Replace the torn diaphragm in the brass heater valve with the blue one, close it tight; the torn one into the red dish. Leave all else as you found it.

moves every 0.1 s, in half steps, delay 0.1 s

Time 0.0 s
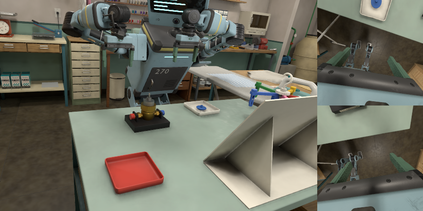C522 R457558500501600500412500453110e395523543 L536553541500600500412499453110e604516573

hold
B500499500
B502496501
B504492501
B505488502
B507484502
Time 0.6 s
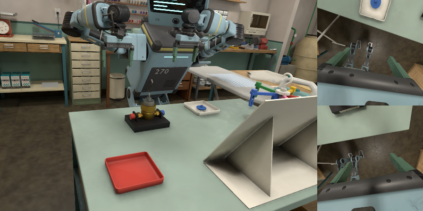C522 R456558499501600499412500453110e395523542 L535553540500600499412499452110e603516572

B508480503
B510477504
B511474504
B512471504
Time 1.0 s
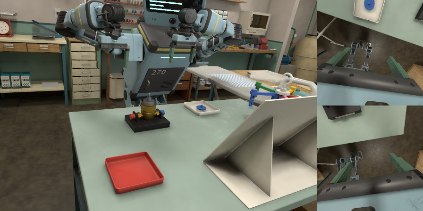C522 R452558491501600499412500452110e390523534 L530553534500600499413499452110e598516566

B514469505
B515467506
B515465506
B515464506
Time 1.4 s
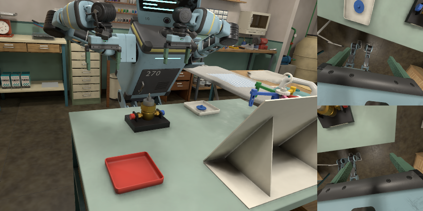C522 R445558479501600499413500451110e382523520 L523553522500600499413499450110e590516556

B516463506
B517462506
B517462506
B516462506
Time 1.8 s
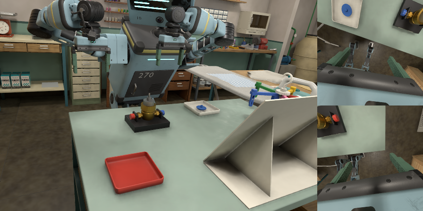C522 R437558466501600500414500449110e373523504 L515553510500600499414499449110e580516543

B516463505
B515464505
B514467505
B514469505
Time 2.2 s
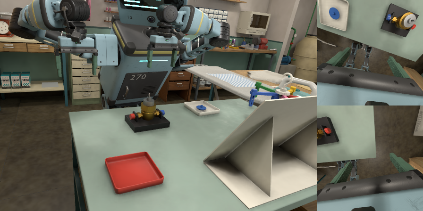C522 R428558449501600500415500448110e364523488 L505553494500600500415499447110e570516531

B513471505
B512473505
B510476504
B509479503
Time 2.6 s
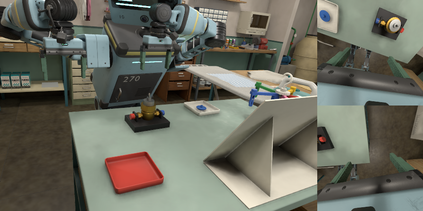C522 R422558436501600500416500446110e358523474 L498553483500600500416499446110e563516520

B507483502
B506486502
B504490502
B502494501
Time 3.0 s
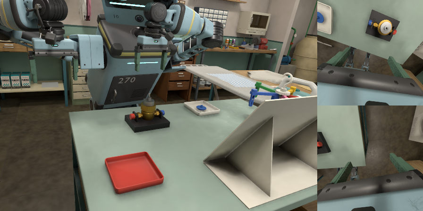C522 R418558429501600500416500446110e353523467 L494553476500600500416500445110e559516514

hold
hold
hold
hold
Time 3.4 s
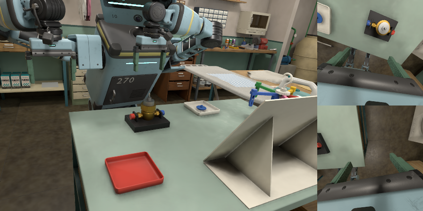C522 R417558427501600500416500446110e353523465 L493553475500600500416500445110e558516513

hold
hold
hold
E504502
E524509
